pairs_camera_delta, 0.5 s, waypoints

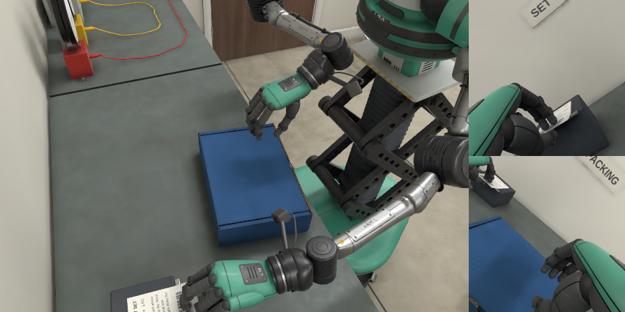R 76 -52 820, -26 74 62, -87 8 -48, 35, tips 15 22 124, 21 72 125, 4 72 126, -13 72 121, -28 74 110. L -68 239 609, -71 61 35, 65 38 66, 5, tips 15 -37 124, 24 -57 125, 7 -57 125, -9 -40 66, -21 -39 59. Base. Camera 687, 1 -70 -72

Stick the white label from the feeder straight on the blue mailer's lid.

R: position x=+0 y=+0 z=+0 grip=+1 thumb thumb_x=+0 thumb_y=+0 thumb_z=+0 index index_x=+0 index_y=+0 index_z=-1 middle middle_x=+0 middle_y=+0 middle_z=+0 ring ring_x=+0 ring_y=+0 ring_z=+0 little little_x=+0 little_y=+0 little_z=+0 | L: position x=+0 y=+0 z=+0 grip=-5 thumb thumb_x=+1 thumb_y=-9 thumb_z=-3 index index_x=-1 index_y=+5 index_z=-2 middle middle_x=-1 middle_y=+7 middle_z=-3 ring ring_x=-1 ring_y=+0 ring_z=-5 little little_x=+1 little_y=-1 little_z=-5 | base forward=+0 left=+0 turn_left=+0.0
